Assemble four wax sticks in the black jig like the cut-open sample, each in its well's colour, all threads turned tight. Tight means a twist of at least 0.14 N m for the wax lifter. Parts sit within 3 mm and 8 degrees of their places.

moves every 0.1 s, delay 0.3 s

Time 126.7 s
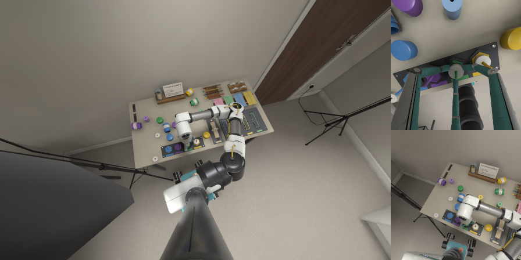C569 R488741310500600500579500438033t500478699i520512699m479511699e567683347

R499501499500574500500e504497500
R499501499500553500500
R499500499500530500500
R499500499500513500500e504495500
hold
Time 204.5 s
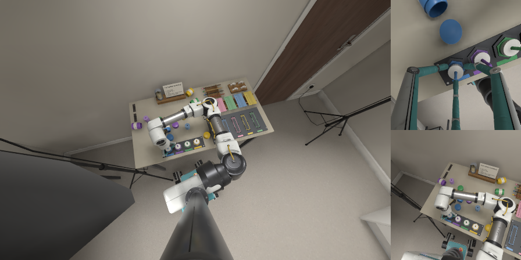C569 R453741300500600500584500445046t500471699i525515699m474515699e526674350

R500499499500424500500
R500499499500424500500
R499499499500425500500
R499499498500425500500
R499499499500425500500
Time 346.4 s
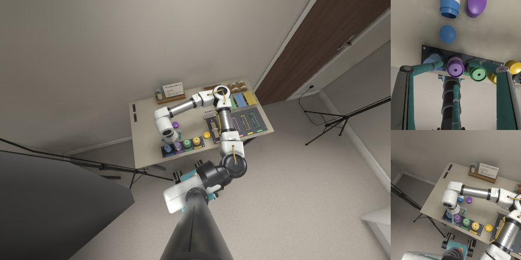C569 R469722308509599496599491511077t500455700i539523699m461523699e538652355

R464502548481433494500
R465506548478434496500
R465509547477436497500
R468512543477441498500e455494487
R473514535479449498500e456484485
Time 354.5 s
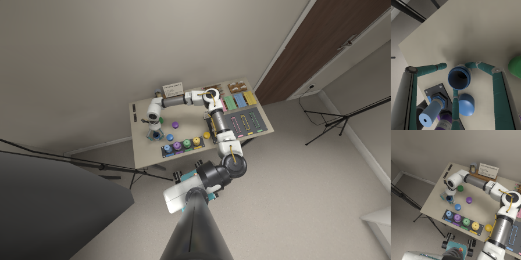C569 R426742324487598485567520572056t500466700i530516699m469517700e518650351

Rm516498497
hold
hold
Ri484498497m517497497
R499499498
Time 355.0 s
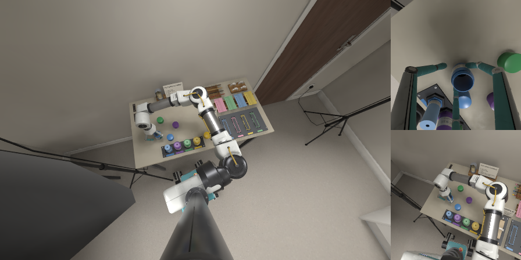C569 R428743325499600500569501573057t500466700i530518700m469518700e511646348

hold
R498500497
Ri484497497m518496496
Ri483497497
hold
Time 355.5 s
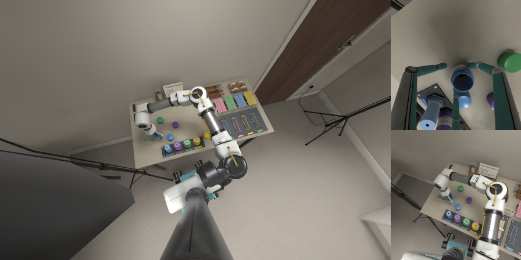C569 R427743325499600499569501573057t500466700i530518700m469518700e510646348

hold
Rm518496496
Rt500495500i487499497m514498497
Rt500490500i493502498m508502498
Rt500489500i495503498m505503498
Ri497504498m504504498
Ri498503499m502502499
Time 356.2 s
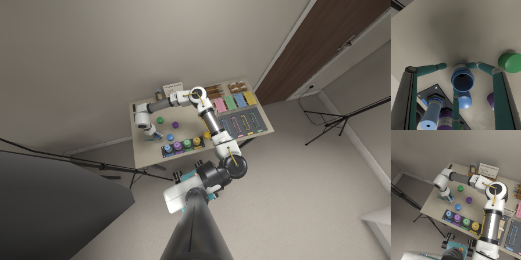C569 R427743325499600499569501573057t500465700i530518700m470518700e510646348

Ri499502499m501502499
Ri500501500m500501500
Ri502500500m498500500
Ri503500501m497500501
Ri504499501m496500501
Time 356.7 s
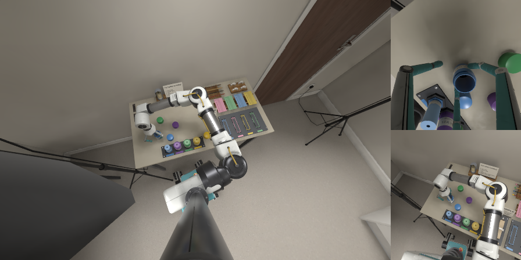C569 R427743325499600499569501573070t500455700i532523698m468523698e510646348

Ri505499501m495500501
Rm495500501
Rm497500500
hold
R500498499
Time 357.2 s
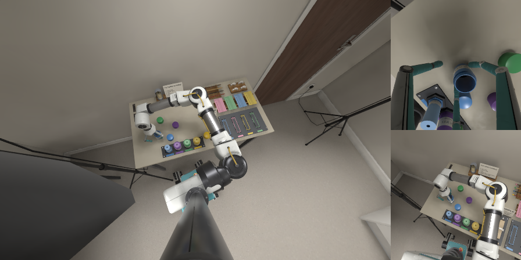C569 R427743325499600499569501573074t500455700i537523699m464523699e510646348

R502497501
R504494503
R508490507
R510488509
R509489508
R506492505
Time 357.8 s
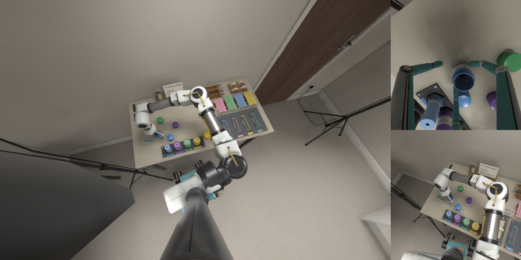C569 R428742325499600499569501573077t500454700i538522699m461523699e511646348

R503495503
R502497502
R501498500
hold
hold
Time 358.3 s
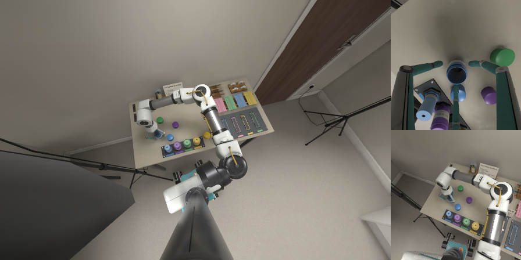C569 R431739329499600499569501573077t500454700i538522699m461523699e515644350

hold
hold
R500499499
R500499500
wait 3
Rt500502500i499499500m501499500
Rt500505500i496497500m504497500
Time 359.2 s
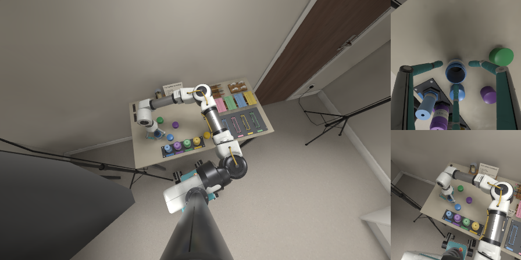C569 R431739329499600499569501573077t500455700i538522699m461523699e515644350

Rt500505500
Rt500505500i496498500m504497500
Rt500505500i496498500m504498500
Rt500505500i496498500m504498500
Rt500505500i496498500m504498500
Rt500505500i496498500m504498500
Rt500505500i496498500m504498500
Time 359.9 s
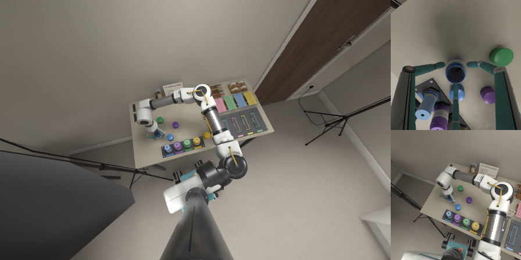C569 R431739329499600499569501573063t500463700i533519700m467519699e515644350

Rt500505500i496497500m504497500
Rt500505500i496497500m504497500
Rt500504499i495497499m504497499
Rt500519495i477487493m523487493
Rt500532488i460477483m540477483
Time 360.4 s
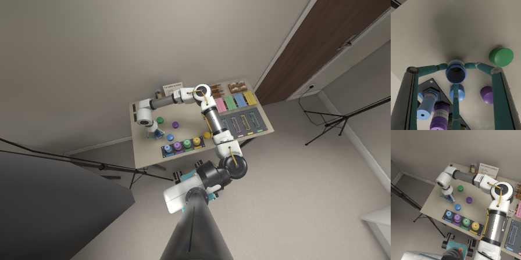C569 R431739329499600499569501573050t500469700i528516700m472516700e515644350

R500498498t500539485i452472477m548473477
R501492497t500536486
R502484495500501500500t500534487i452471476m547471477
R507472489500503500500t500534488
R513462481500504499500
R521452471500505499500
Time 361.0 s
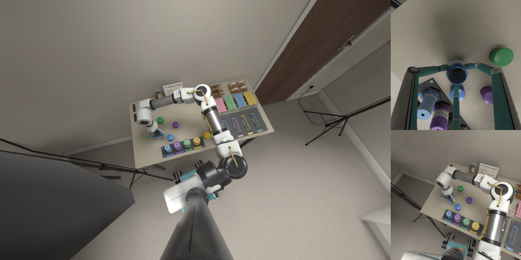C569 R431738329499600499569501573046t500474698i527516699m474517699e516643350

R527446463500506499500e519464500
R533448455500507500500
R538454450500507500500
R538470451500506499500
R533485456500505499500t500534488i451472476m548472477
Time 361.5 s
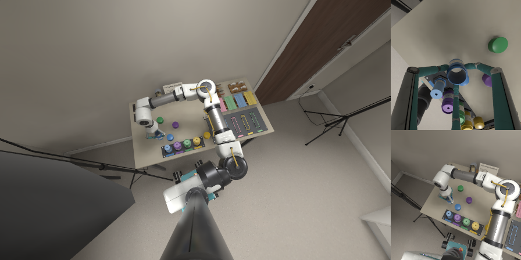C569 R438721319499600500573501568046t500474698i526516699m474516699e522631350

R524500466500504499500
R515508477499503499500
R508511487
R504510494
R501507497
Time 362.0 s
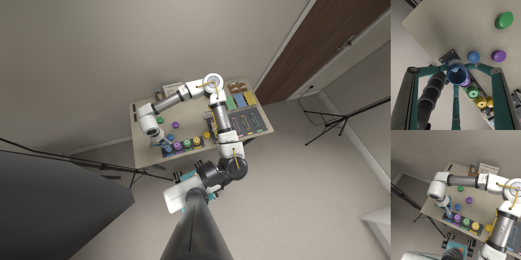C569 R451712303499600500578500562046t500474698i526517699m473516699e525625350

hold
hold
Rt500533489m549473477
hold
hold
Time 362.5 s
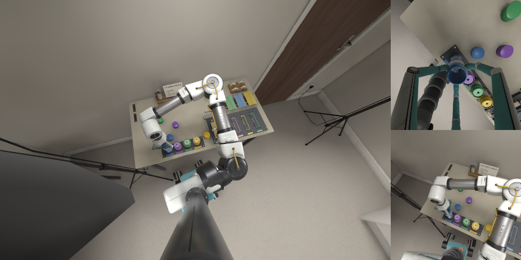C569 R453716301500600499579501561046t500474698i526517699m473516699e525627350

R499500498501500500500
R497501497503500498500
R496502496504500497500
R496503496
R498504497
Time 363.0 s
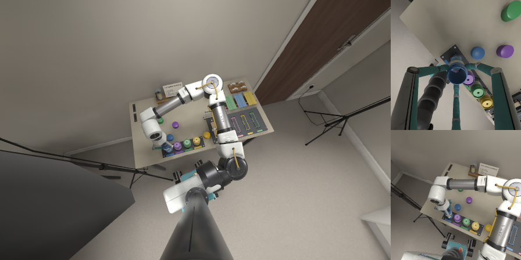C569 R453716301500600500579500561046t500474698i527516699m474517699e524626350

R499505498
R500505499i451473476e500501500
R500505499e502501501
R499505499e500501500
R499505499
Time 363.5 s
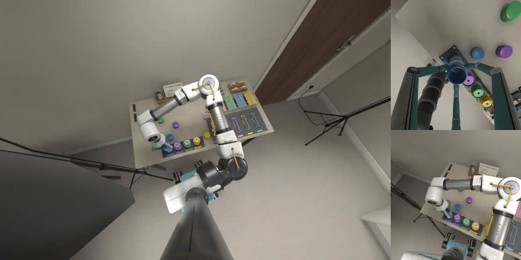C569 R452718300503600503579496561046t500474698i527516699m474517699e520626349

R499504499
hold
hold
R500500498t500532489i450473475m549474476
hold
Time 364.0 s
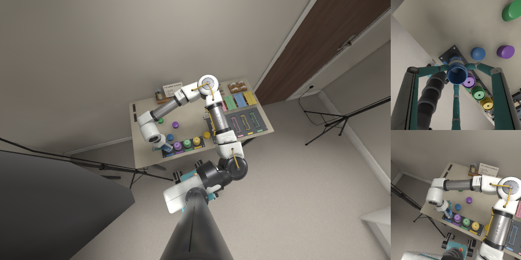C569 R452720300503600503579496561046t500474698i526517699m474517699e520626349

hold
R500504499i451474476
R499509499
R499515499
R499520498
R500523498
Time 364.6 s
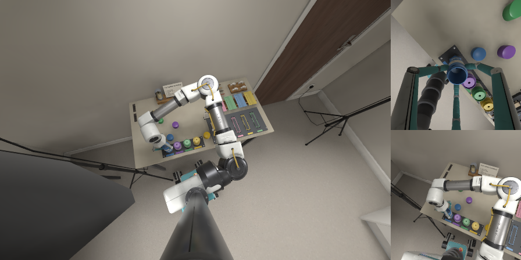C569 R452722300502600503579496561046t500474698i526517699m474517699e520627349

R500524499
R500521499
R499519499
R499514499
R500511499
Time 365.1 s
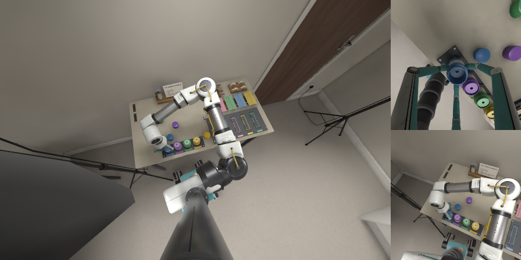C569 R452730300503600503579496561046t500474698i526517699m474517699e518632350

R500509499
R499510499
R499510499
R499510500
R500510500
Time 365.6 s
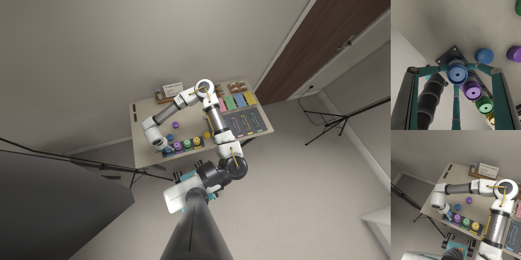C569 R452733300503600503579496561046t500474698i526517699m474517699e517634350

Rt500531490i450475476m549475477
R500507499
Rt500535487i453471478m546471479
R499504499
R499500499
R499499500
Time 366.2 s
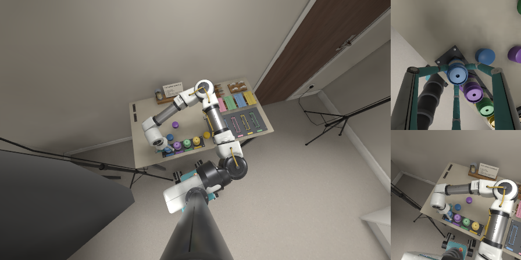C569 R452735300502600503579496561046t500475697i527517699m474517699e517635350

R500498499
R500498499
hold
R499498499
hold
hold
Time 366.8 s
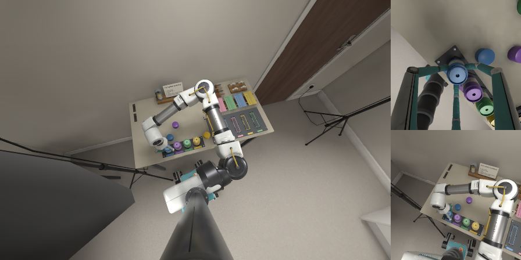C569 R452735300503600503579496561046t500474697i526517699m474517699e517635350

hold
Rt500526492i464478486m536478486
Rt500509498i487492497m513492497
Rt500499500i501500500m499500500
Rt500499500i501501500m499501500
Rt500499500i501501500m499501500
Rt500499500i501501500m499501500
Rt500494500i504502500m496502500
Rt500489501i506502500m493503500
Rm494502500
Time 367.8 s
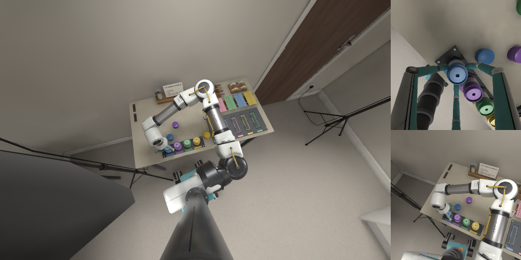C569 R452734300503600503579496561051t500472698i529518700m471519699e517635350

Rm498500500
R500498499t500498501m500499500
R500492499
R500483499
R500471502
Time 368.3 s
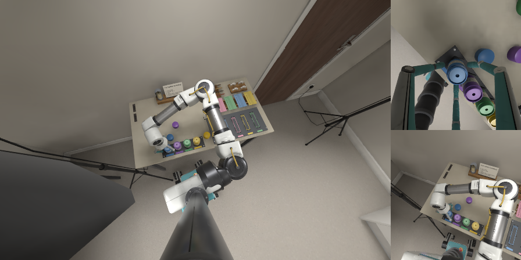C569 R452734300502600503579496561067t500461699i534520700m465521699e517635350

R501463509499500501500e519480501
R502467527
R504478546498500501500
R505500556
R505519555499500501500
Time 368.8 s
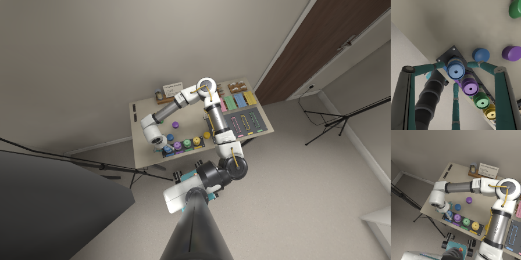C569 R453725302502600502579497561068t500460700i534520700m465520699e523629350

R504532541499500501500
R502536527
R501531514500500501500
R500525506
R500517502
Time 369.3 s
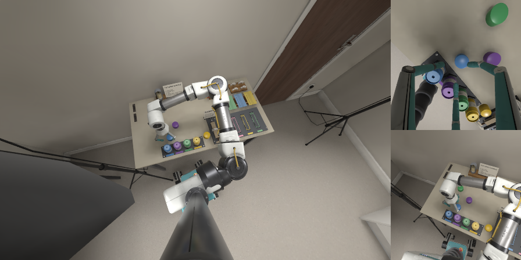C569 R454728321501600500579500561068t500460700i535520700m465520699e534635353

R499511500
hold
R499503499
hold
hold
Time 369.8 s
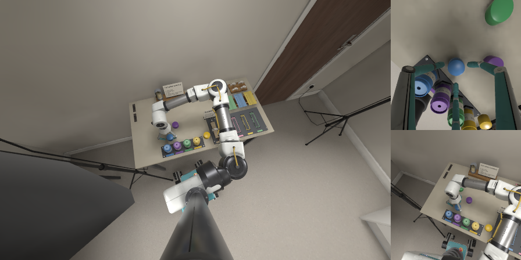C569 R454737324500600500579500561068t500460700i535520700m465520699e534640354

hold
R500502499
R500506499
R500513499
R499517499e497507500
R499517499
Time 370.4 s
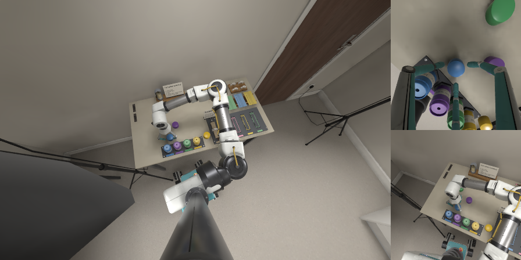C569 R454738325500600500579500561068t500460700i535520700m465520699e534641354

R499512499
R500509498
R500506498
hold
hold
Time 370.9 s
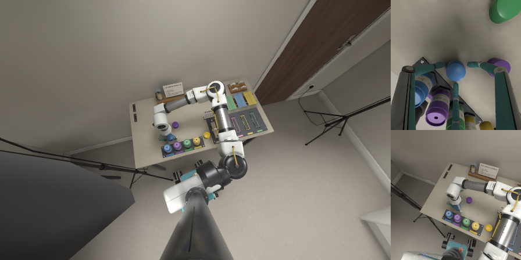C569 R454745325500600500579500561068t500460700i535520700m465520699e533644354

hold
hold
Rt500505500i496497500m504497500
hold
Rt500505500i496497500m504498500
Rt500505500i495497500m504498500
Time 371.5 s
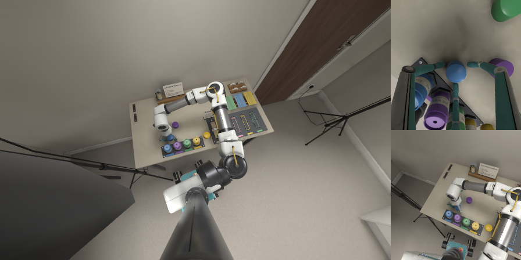C569 R454746325500600500579500561067t500460700i534520700m465520699e532644354

Rt500505500m504498500
Rt500505500i495497500m504498500
Rt500506500i495497500m504498500
Rt500507498i491495498m508495498
Rt500521493i473485490m527484491
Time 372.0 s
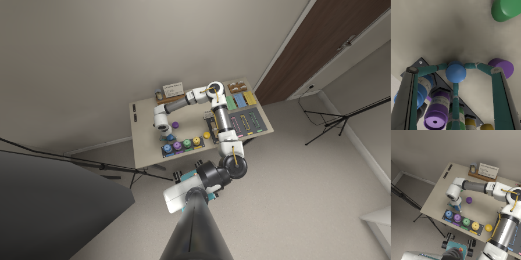C569 R454746325500600500579500561051t500469700i528516700m471517699e532644354

Rt500534487i457475480m543475481
R499495499t500537486i453472477m548472478
R499488499499500500500m548472477
R499476498497500499500t500534488i454471477
R499464496494500498500
R499452492491500497500
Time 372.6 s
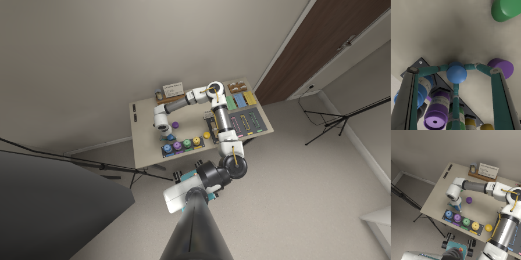C569 R454746325500600500579500561045t500474698i525516699m473516699e533644354

R498442488488500497500
R497441479487500496500
R495447466486500496500
R494462458487500496500
R494478456488500497500i453473477
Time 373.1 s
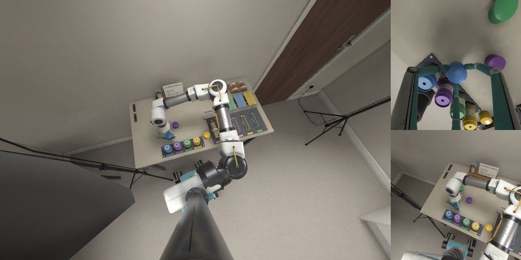C569 R454732323502600491579504561045t500474698i525515699m474517699e535639354

R496494464490500497500e489506500
R497505475493500498500
R498510486495500499500
R499510493
R500508497
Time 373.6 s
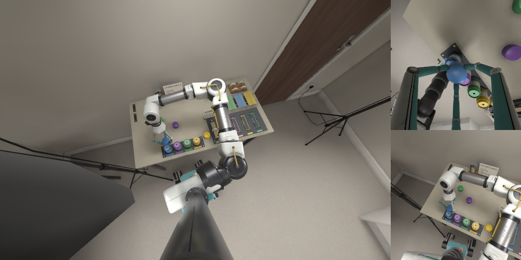C569 R452717306507596473579511560045t500474698i525516699m474517699e530638353

hold
R499502499
hold
hold
hold
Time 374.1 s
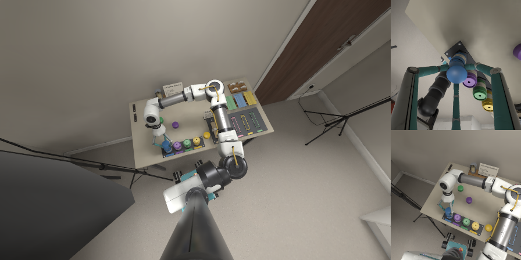C569 R452721304508595470579512559045t500474698i525516699m473517699e530640354

R500500498
R499501497501500499500t500533489m548472477
R498503497502500499500
R497505496503500499500
R497506497
R499505498
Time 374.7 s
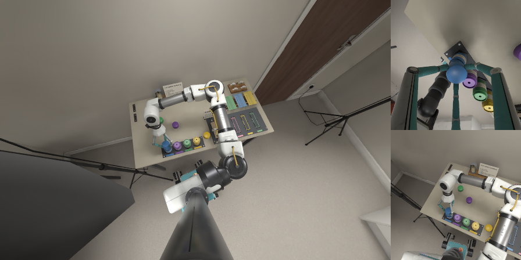C569 R452721303508595470580512559046t500473698i525516699m473516699e529640353

R500504498
Ri452473477m549473477
R500501496
R500500495
R501500493
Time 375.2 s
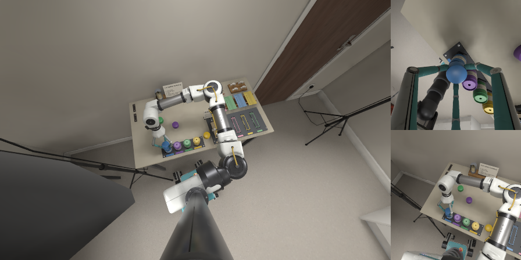C569 R452724303509596472580510560046t500473698i525516699m473516699e528641353

R501500493
R501500492505500501500
R502501491511500503500m549474477
R502501490516500504500
R502502489518500505500
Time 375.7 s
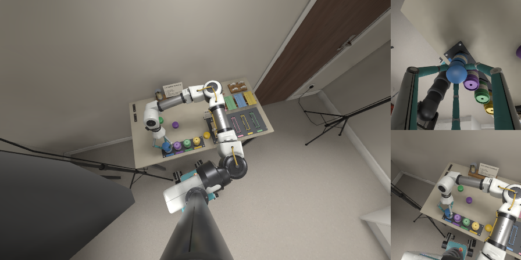C569 R452724301508596473580510560046t500473698i525516699m473516699e527641353

R501503490518500504500
R501504492516500504500
R501503495512500503500
R500502498
hold
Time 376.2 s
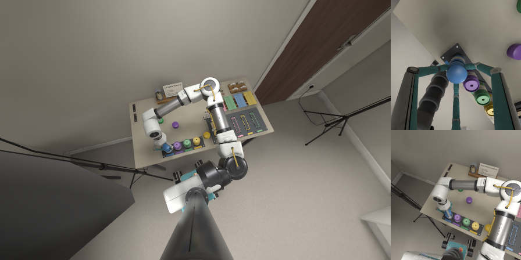C569 R452726300503600496579500561046t500473698i526516699m473517699e522631350

hold
Rt500532489i451474476
hold
hold
R499501499
R499503499
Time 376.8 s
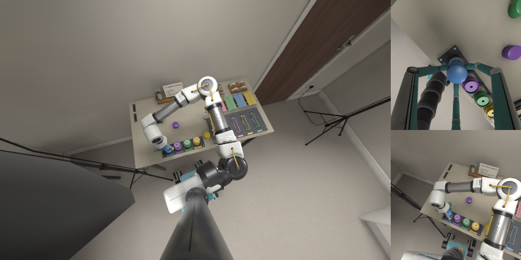C569 R453726300501600502579498561046t500473698i525516699m473517699e520629350

R500505499
R500506499e499500499
R500506499e500501500
R500508499t500532490m549475477
R500509499
R500509499
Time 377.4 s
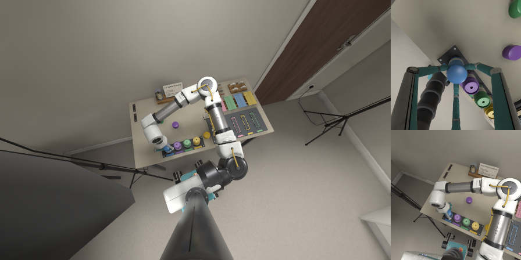C569 R452727300501600502579498561046t500473698i525516699m473517699e520629350

Rt500535487i453472478m546472479
hold
R500505499
R500502499
R500500499
R500499498
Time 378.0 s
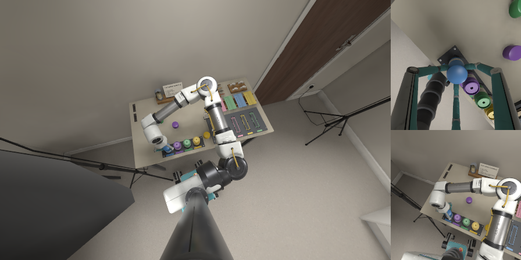C569 R452728301501600502579498561046t500474697i526516699m473517699e519629350

R500499498
hold
hold
Rt500518495i475485492m525485492
Rt500499500i500500501m500500501
Ri501500500m499500500
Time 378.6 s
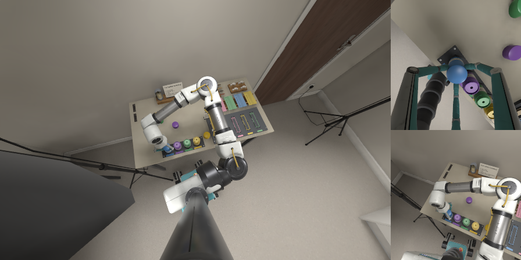C569 R452727300501600502579498561047t500473698i526516699m473517699e519629349

Rt500499500i501501500m499500500
Rt500499500i501500500m499500500
Rt500498500i501501500m498501500
R500499499t500490501i507503500m493504500
Rt500490501m494503500
Rm496501500
Ri501500500
R499495499t500499501
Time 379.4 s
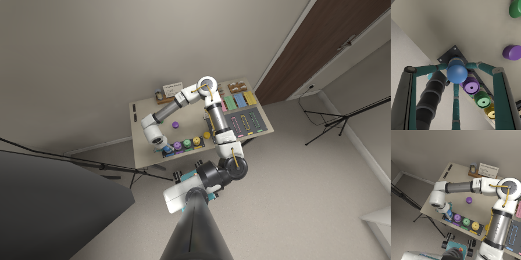C569 R453727300501600502579498561061t500465698i532519700m467520699e520629349

R499488499
R500479503
R502471510
R505470524
R509476542
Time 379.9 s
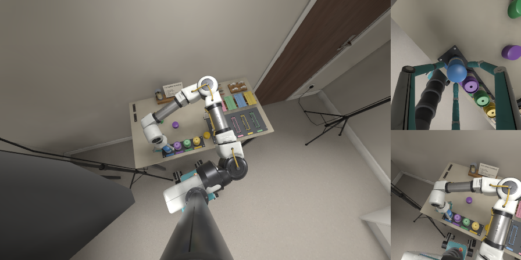C569 R453724300501600502579498561068t500460700i535520700m465520699e521628349

R512488556499500500500
R514502563e545510509
R514514565e540515508
R513522564500500501500e536520507
R513527563e532521506
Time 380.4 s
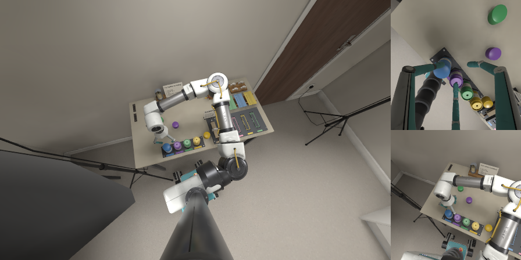C569 R455717315501600501579499561068t500460700i535520700m465520699e531626351

R513531562
R512532556500500500500
R510530545
R507526532
R504522520
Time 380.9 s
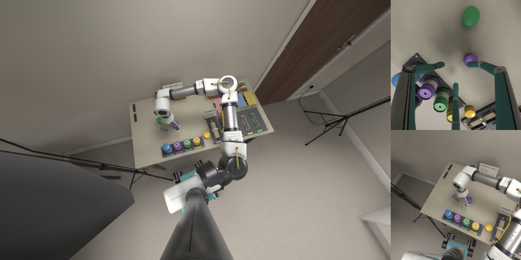C569 R461728343500600500579500561068t500460700i535520700m465520699e547635354

R502516510
R500512504
R500507501
R499504499
hold
